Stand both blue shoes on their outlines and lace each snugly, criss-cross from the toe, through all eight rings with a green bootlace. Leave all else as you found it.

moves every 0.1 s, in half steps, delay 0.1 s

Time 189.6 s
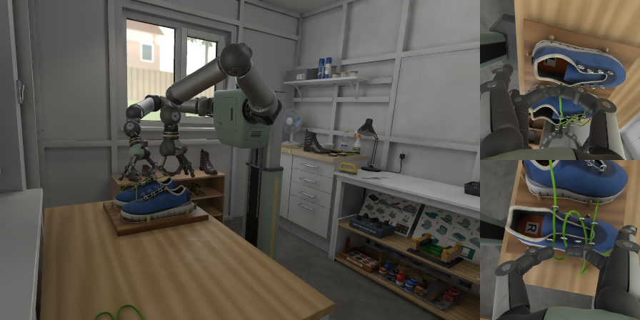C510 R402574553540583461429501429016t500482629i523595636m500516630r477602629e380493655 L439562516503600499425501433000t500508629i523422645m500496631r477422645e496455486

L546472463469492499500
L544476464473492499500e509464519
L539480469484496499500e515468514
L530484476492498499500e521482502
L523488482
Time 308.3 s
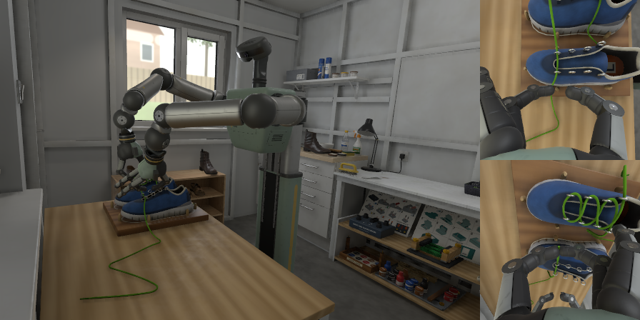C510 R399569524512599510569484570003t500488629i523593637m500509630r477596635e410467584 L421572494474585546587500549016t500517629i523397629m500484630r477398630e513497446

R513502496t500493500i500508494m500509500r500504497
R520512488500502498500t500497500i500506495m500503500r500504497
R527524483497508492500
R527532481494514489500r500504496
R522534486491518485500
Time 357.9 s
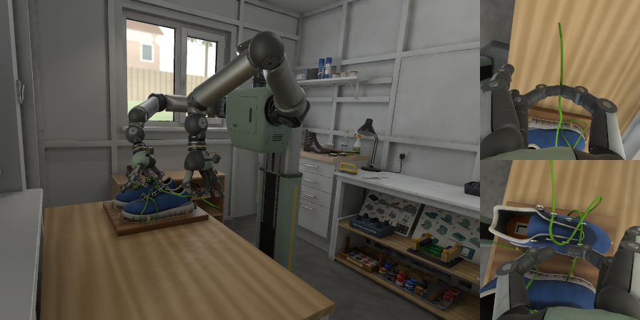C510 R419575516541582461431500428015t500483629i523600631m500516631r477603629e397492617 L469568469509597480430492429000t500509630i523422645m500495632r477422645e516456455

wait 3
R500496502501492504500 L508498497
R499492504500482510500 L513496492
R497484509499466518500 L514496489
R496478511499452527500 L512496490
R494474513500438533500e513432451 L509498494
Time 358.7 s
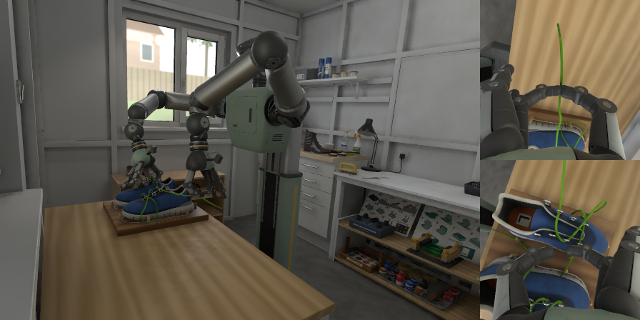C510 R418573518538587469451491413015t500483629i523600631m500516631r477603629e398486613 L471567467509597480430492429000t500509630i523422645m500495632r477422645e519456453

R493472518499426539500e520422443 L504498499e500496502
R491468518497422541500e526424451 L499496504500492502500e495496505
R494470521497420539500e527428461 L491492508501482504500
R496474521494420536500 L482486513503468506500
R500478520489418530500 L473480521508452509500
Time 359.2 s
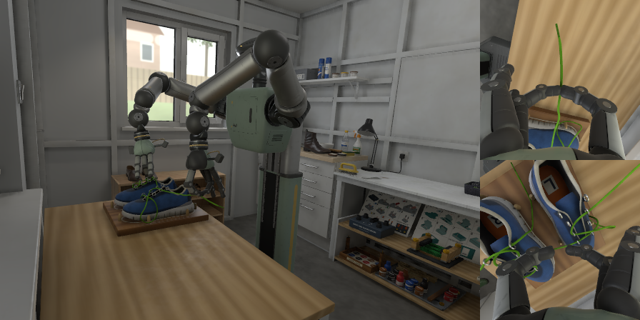C510 R415566523520597488525483405015t500483629i523600631m500516631r477603629e404466603 L470566468509598482441491420000t500509630i523422645m500495632r477422645e519455454

R505484517486414523500 L464476527510434512500
R509488519483414517500 L457472532511420514500
R515490516479414510500e504478524 L453470533511416514500e492506499
R517494515478414504500e502484524 L455470533510414512500
R521498513477414498500 L459474532508414511500
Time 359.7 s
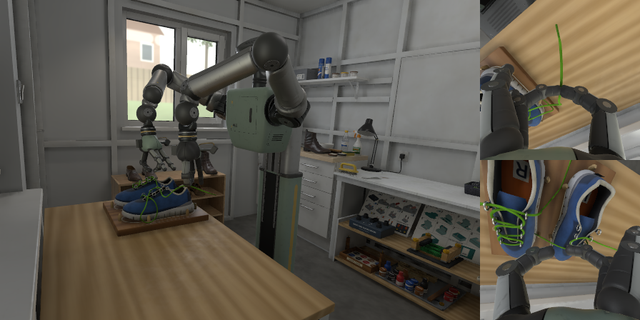C510 R418563527517597484587478457015t500483629i523600631m500516631r477603629e406459607 L458558476505600498509497400000t500509630i523422645m500495632r477422645e518457453

R522502510477414494500e487520521 L461478529508412509500
R522504510479416494500e488524512 L462482527507410507500
R520506509481424493500 L466486526507414505500
R519510507482430493500e492522489 L472490525507412503500
R518516507485438495500e493522483 L476492523506412499500
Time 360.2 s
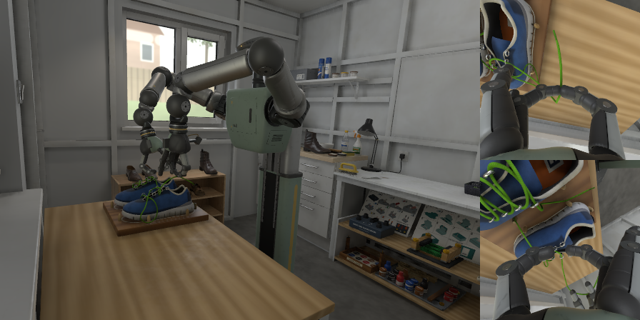C510 R424565529537592486588470537015t500483629i523600631m500516631r477603629e404463610 L447554484498600506584505446000t500509630i523422645m500495632r477422645e515461452

R513528506491452496500e497520470 L475498521506414497500
R509536503496464499500e498526466 L476502523505416495500e474500513
R504536501498474500500e495532470 L476506525505420495500e474498515
R502528502498484500500 L478510524504428497500e474512511
R500516502 L479520530504438499500e471524507
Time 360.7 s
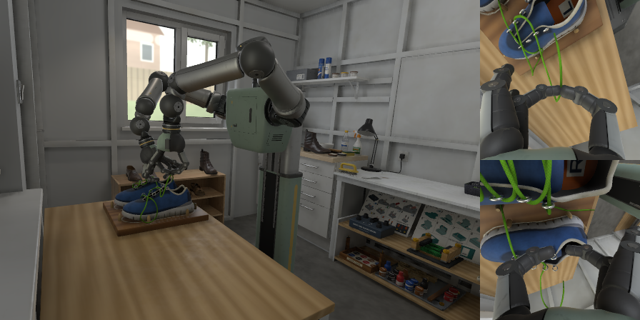C510 R425573530541591493575471560015t500483629i523600631m500516631r477603629e402469604 L441556489497600509599502511000t500509630i523422645m500495632r477422645e509463455

L481528532502452500500
R502498502500500500500 L485526527500466500500m500515489
L491518518500480500500
L496508511
L501502504
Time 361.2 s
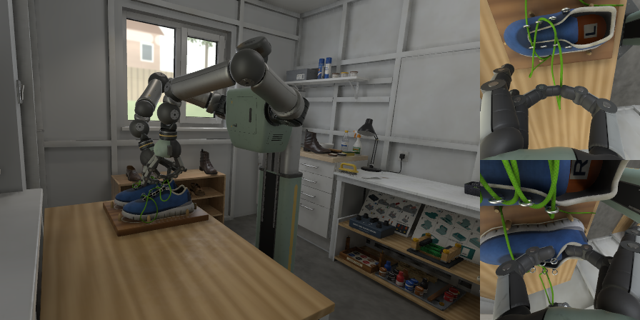C510 R425574530541591493574471560015t500483629i523600631m500516631r477603629e402469603 L437561495495599509593501538000t500509630i523422645m500495632r477422645e504468456

hold
hold
L502498500500498500500
L502500502504500501500
L500502502509504504500
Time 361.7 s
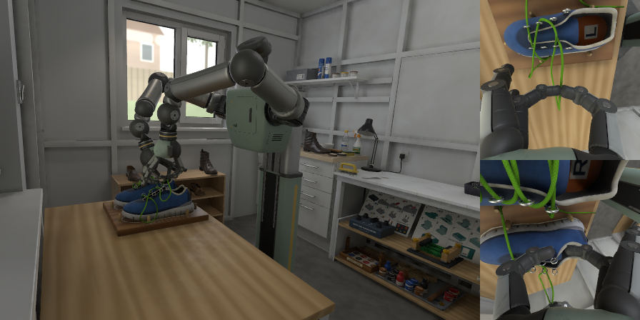C510 R425574530541591493574471560015t500483629i523600631m500516631r477603629e402469603 L437561495495599510592501538000t500509630i523422645m500495631r477422645e504469456

L500506502516510507500
L500510502522512510500
L498514502526514511500
L498514502527514513500
L496512503529514513500
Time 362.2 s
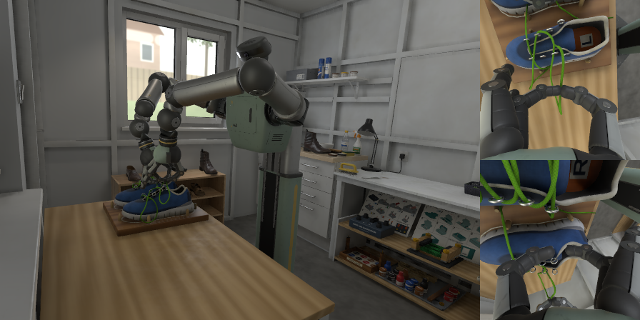C510 R425574530541591493574471560015t500483629i523600631m500516631r477603629e402469603 L436564496488595530596503528000t500509630i523422645m500495631r477422645e512476448

L499512504529516513500
L499514504527516513500
L497514505527514513500e515532491
L497514505522510510500
L497516507513506506500
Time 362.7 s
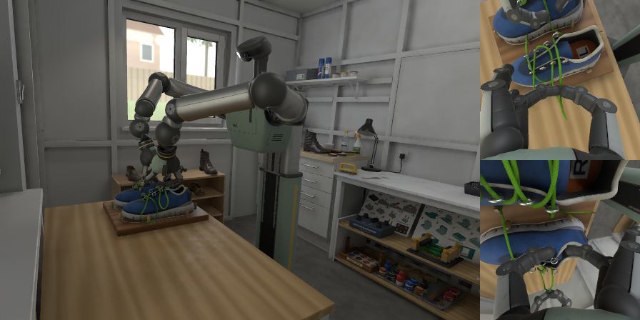C510 R425574530541591493574471560015t500483629i523600631m500516631r477603629e402470604 L434569497483582555598509516000t500509630i523422645m500495631r477422645e519485444

L497512509
hold
L500498502500500500500
hold
hold
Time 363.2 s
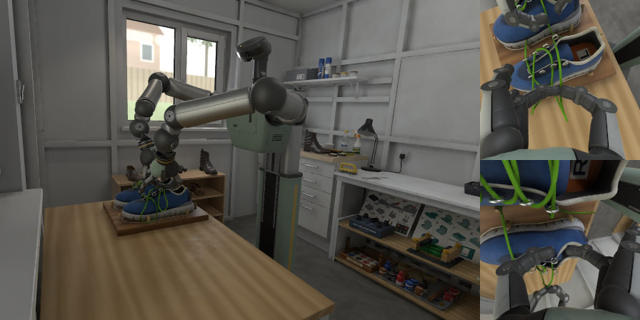C510 R425574530541591493574471560015t500483629i523600631m500516631r477603629e402469604 L434570498483581556598509515000t500509630i523422645m500495631r477422645e518487444

hold
L505502505
L510504508
L504504511
L498502513
L494502513
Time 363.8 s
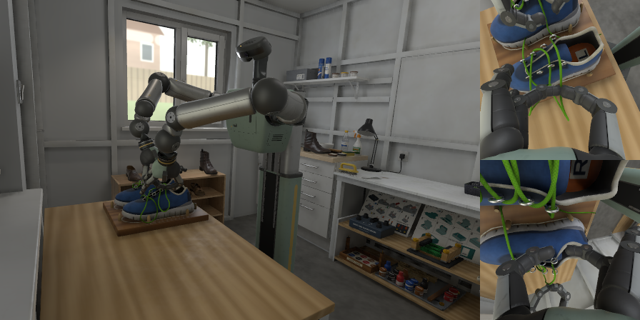C510 R425574530541591493574471560015t500483629i523600631m500516631r477603629e402470604 L435571499483581556598509515000t500509630i523422645m500495631r477422645e518488444

L496502513
hold
L501500504
hold
hold
hold
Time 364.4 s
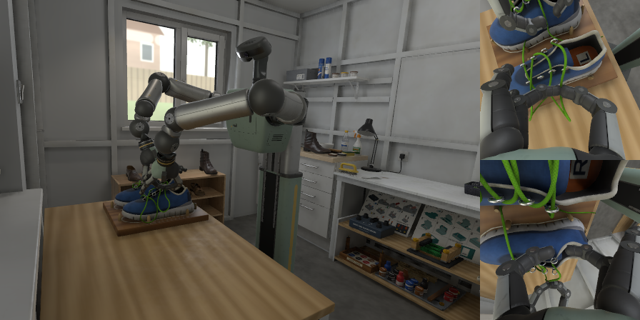C510 R425574530541591493574471560015t500483629i523600631m500516631r477603629e402470604 L434572501483581556598509515000t500509630i523422645m500495631r477422645e517488444

L507494495
L512490488
L514488485
L514490485
L509494492
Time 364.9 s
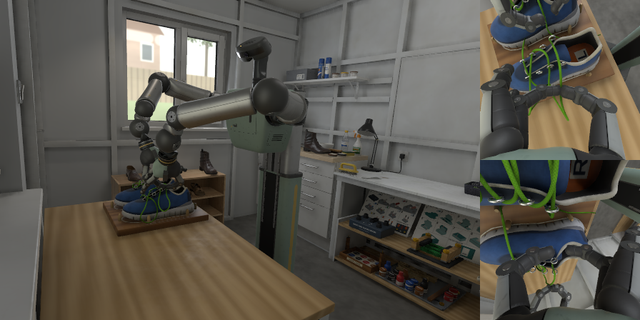C510 R425574530541591493574471560015t500483629i523600631m500516631r477603629e402470604 L436570498483581556598510516000t500509630i523422645m500495631r477422645e520487443

L504496499
hold
hold
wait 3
L498502502
L495506505
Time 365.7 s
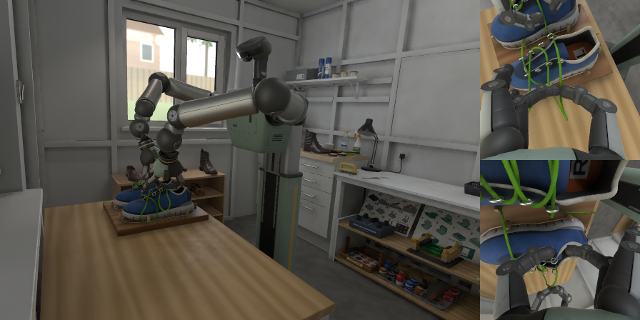C510 R425574530541591493574471560015t500483629i523600631m500516631r477603629e402470604 L436570497483581556598509515000t500509630i523422645m500495631r477422645e521487443

L494506509
L494504511
L496502511
L496502511
L496502511
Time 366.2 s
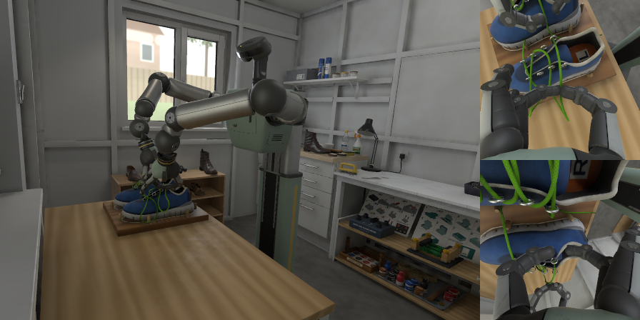C510 R425574530541591493574471560015t500483629i523600631m500516631r477603629e402470604 L434571500483581556598509515000t500509630i523422645m500495631r477422645e518488444

L498502511
L499500506
hold
hold
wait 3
L500500512500496500500
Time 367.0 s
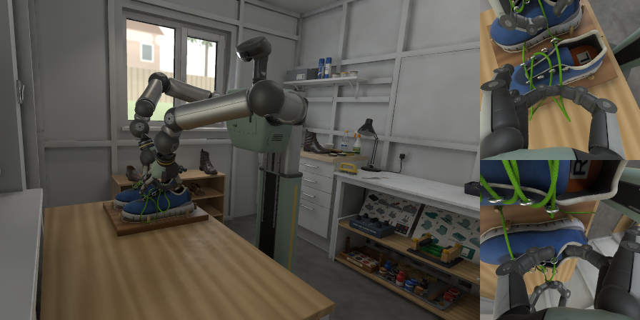C510 R425574530541591493574471560015t500483629i523600631m500516631r477603629e402470604 L434572501483581556598509515000t500509630i523422645m500495631r477422645e517489444

L498502521500492500500
L496504525498490500500e494504501
L496504523498490500500e492502503
L499502516
L501500508500498500500
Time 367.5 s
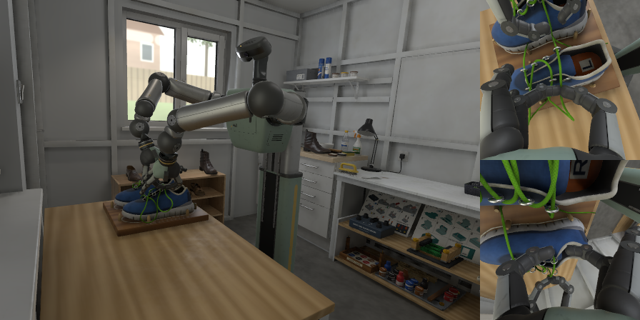C510 R425574530541591493574471560015t500483629i523600631m500516631r477603629e402469604 L432573506480582554597509522000t500509630i523422645m500495631r477422645e517490444

hold
L502498500
hold
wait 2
R501498496501500504500
R504498487501500508500
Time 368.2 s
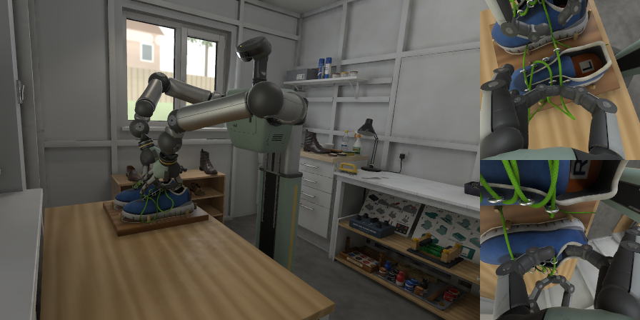C510 R425574530541591493574471560015t500483629i523600631m500516631r477603629e403469603 L432573506479582554597509523000t500509630i523422645m500495631r477422645e517490444

R504500479500498512500
R506500475499496516500t500502500i500502498m500498500
R507504481500498512500t500502499m500496498r500499501
R507508493501500506500t500501500m500499500r500500499
R502506500i500504496r500500499
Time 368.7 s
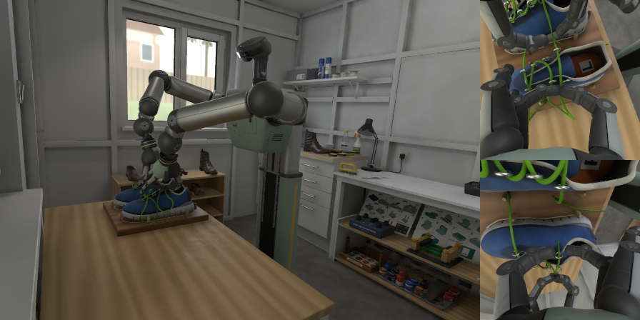C510 R426575525531595494576479561012t500484629i523600632m500514630r477602629e405468596 L432573506479582554597509523000t500509630i523422645m500495631r477422645e517490444

Ri500504496r500501499
hold
Rt500501500i500503497m500498500
Rt500505500m500495500
R502498502
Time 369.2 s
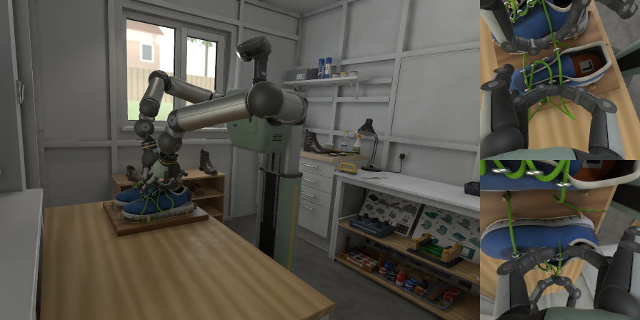C510 R426575525531595494576479561010t500485629i523599632m500513631r477603628e405468596 L432573506479582554597509523000t500509630i523422645m500495631r477422645e517490444

Rt500505500m500495500
Rt500504500m500495500
Rt500504500m500495500
Rt500504500m500496500
Rt500504500
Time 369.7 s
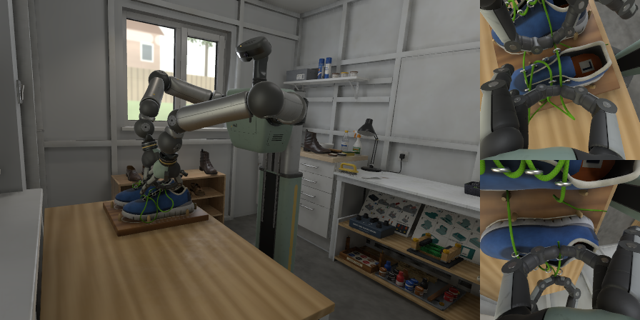C510 R426575524531595494576479561000t500491629i523599632m500506631r477603629e405468596 L432573506479582554597509523000t500509630i523422645m500495631r477422645e517490444

Rt500504500m500495500
Rt500505499m500494499
Rt500505499
Rt500504497i500503497m500494496r500499501
Rt500508495i500501499m500488492r500495505
Rt500511492i500497502m500483488r500494505
R501500504t500511492i500495504m500482487r500494505
Ri500494504r500494505
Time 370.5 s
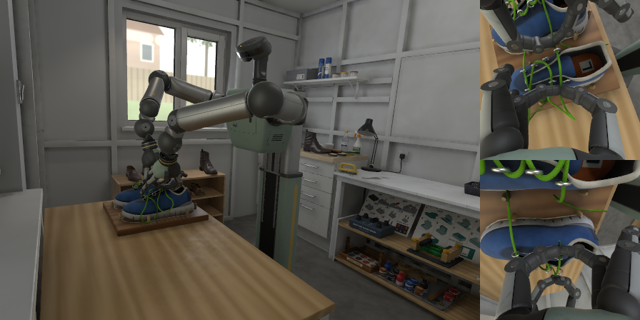C510 R426575525531595494576479561000t500492631i523594636m500506633r477598633e405468596 L432573506479582554597509523000t500509630i523422645m500495631r477422645e517490444

R500498502i500496503r500494505
Rr500493505
Rr500493505
Ri500500499r500496503
Rr500495503 L502500500500496498500t500492494i500498499m500513491r500498499
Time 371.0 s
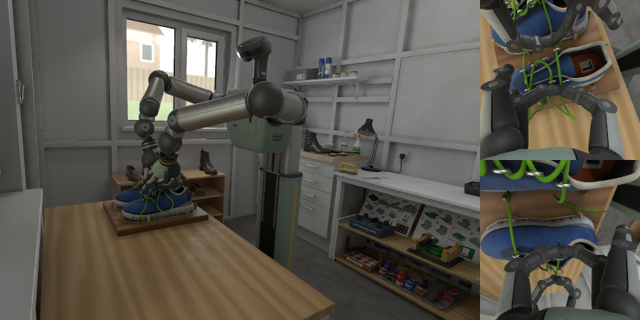C510 R426575525531595494576479561000t500492631i523589640m500506633r477590639e405468596 L432573506479582554597509523000t500509630i523422645m500495631r477422645e517490444

Rr500497502 L500502498501488494500t500498496i500488494m500504495r500488494
Ri500502499r500499500 L499502496503484491500t500506498i500482489m500493498r500484491
Rr500499500 L499502494503482491500t500508499i500483490m500489499r500479486
R501496504503502504500 L499502494503486493500t500509500i500488491m500488500r500485489
R499492506507506507500r500496502 Lt500506501i500490492m500493501r500492493
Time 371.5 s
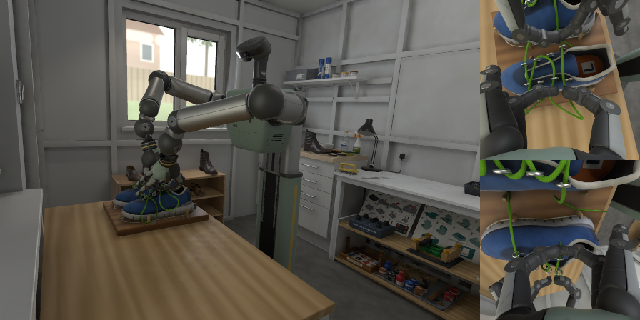C510 R426575525530595495577479561000t500492631i523588641m500506633r477586641e405468596 L432574504478582553594502535010t500515628i523404635m500487630r477402633e517491444

R498482511515512516500r500495503 Lt500503501r500496496
R495472515525520526500r500495503 Lr500497497
R492468522527522528500r500496502 Lr500496496
R490474532522518522500r500498501 Lr500496496
R483482552513510514500 Lt500499500r500496496
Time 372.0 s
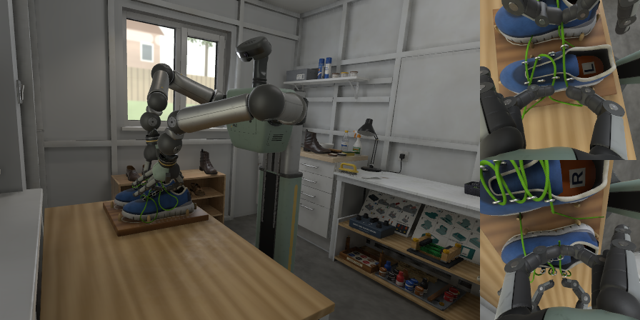C510 R423569530511599510589485544000t500492631i523588640m500506633r477580644e411460589 L432574504478582553594502535016t500518629i523398629m500484630r477401633e517492444

R474484572505504507500r500499500 Lr500496496
R471480587503502506500e491474563 Lr500496496
R474474592502502512500e494470570
R480468591502506522500r500498500e491482575
R482462593503508530500e497482572
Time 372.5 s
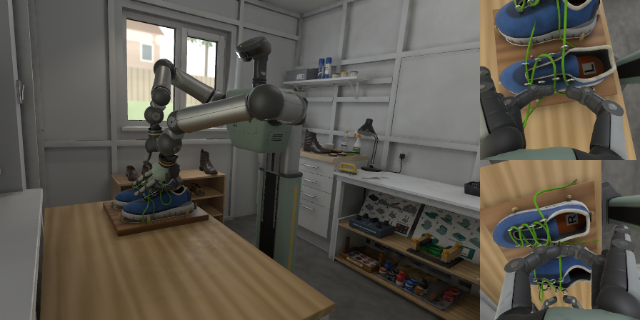C510 R416563552500599513591495540000t500492631i523588640m500506633r477579645e409453607 L432574504478582553594502535015t500517629i523398629m500484630r477402633e517492444

R483460588504508532500e507474562 Lr500496496
R484464578503506528500e517466548
R485470564504506520500e517466538
R490478546502504510500e512478532
R492486534e505492530 Lr500496496
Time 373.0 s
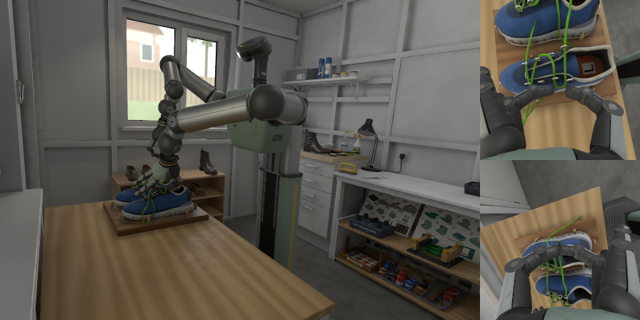C510 R411555572480597515593514535000t500492631i523588640m500506633r477577645e412446621 L432574504478582553594502535015t500517629i523398629m500484630r477402633e517492444

R492490526e503498526
R495492519
hold
Lr500496496
hold
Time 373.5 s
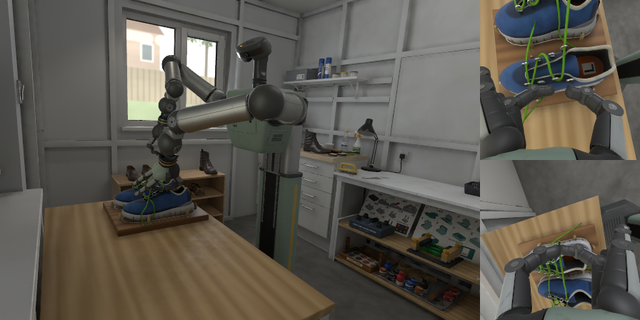C510 R409553575480597515593514535000t500492631i523588640m500506633r477577645e412445626 L432574504478582553594502535015t500517629i523398629m500484630r477402634e517492444

hold
hold
hold
R513502502500506500500 Lr500496496
R527506503500514498500
R551510503500524498500
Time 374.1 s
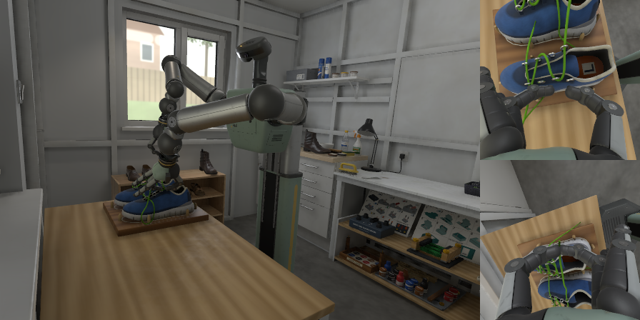C510 R412554575481597516594513530000t500492631i523588640m500506633r477577645e412445625 L432574504478582553594502535015t500517629i523398629m500484630r477403634e517492444

R574516503501536496500
R590522504501546494500 Lr500496497
R596526503501550494500e490514457
R597528497501554492500e491518453
R598532488500556490500e487528452 Lr500496496
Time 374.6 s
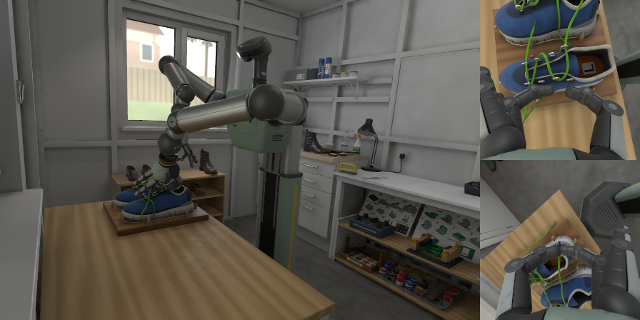C510 R435560576494597522599508489000t500492631i523588640m500506633r477577645e411448614 L432574504478582553594502535015t500517629i523398629m500484630r477401632e517492444

R593538477501556486500e483542450 Lr500496497
R585540466501556484500e480552455
R580544461501556484500e478560459
R574546462501552484500e481564463
R557554465502542487500
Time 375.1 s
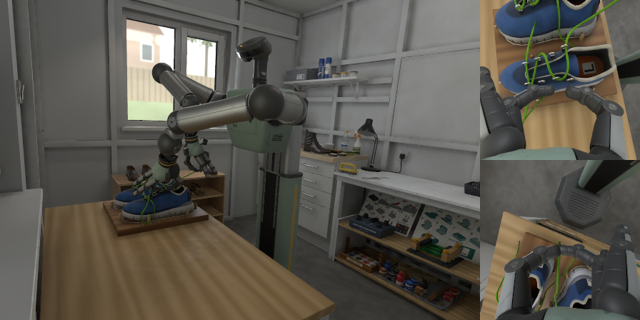C510 R459572567519596522581497442000t500492631i523589640m500506633r477577645e406462601 L432574504478582553594502535015t500517629i523398629m500484630r477398629e517492444

R536560473501526492500
R517564481499512496500
R501562486498504498500
R498562486
R498560488e501542473
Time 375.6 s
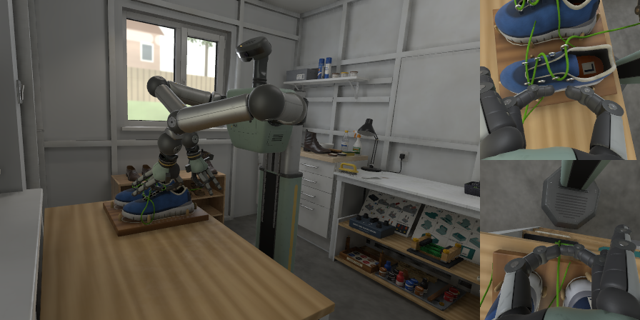C510 R463589561525595519573494432000t500492631i523589640m500506633r477577645e404478592 L432574504478582553594502535015t500517629i523398629m500484630r477397629e517492444

R498550490500500500500e504532475
R497538492m500483488r500501500
R500520498t500506494i500504497m500489491r500507497
Rt500497497i500508494m500501496r500518491
Rt500491498m500509498r500518489
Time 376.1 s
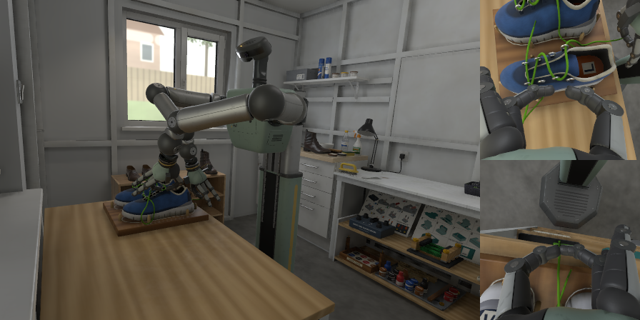C510 R463598559526595519573494432000t500492630i523590639m500506632r477584642e404483588 L432574504478582553594502535015t500517629i523398629m500484630r477397629e517492444

Rt500490499i500514489m500510499r500516489
Rm500510500r500510492
Rt500496500i500509492m500505500r500508494
Ri500504496 L500498502
Ri500503497
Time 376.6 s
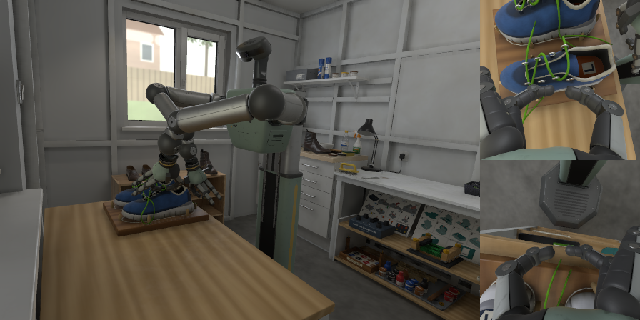C510 R463598559526595519573494432015t500483628i523600631m500516630r477602629e404483588 L432574504478582553594502535015t500517629i523398629m500484630r477397629e517492444

hold
R500496502 L502496502
R500486502 L502484502
R502470502 L500470502
R502444500 L500462502
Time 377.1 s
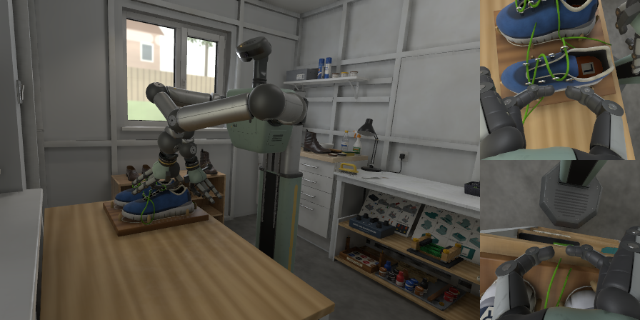C510 R463595559526595519573494432016t500483628i523600631m500516630r477603629e404481589 L432571504478582553594502535015t500517629i523398629m500484630r477397629e518490444

R500422500 L500466502
R498408498e505432530 L502478502
R491406496e508432533
R477414486e512438530
R468428479
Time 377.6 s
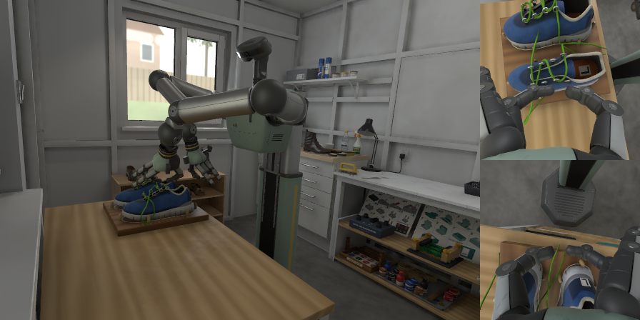C510 R460572557525595519573494432016t500483628i523600631m500516630r477603629e406465597 L432566504478582553594502535015t500517629i523398629m500484630r477397629e518488444

R470448479
R479468485
R491484494
hold
hold
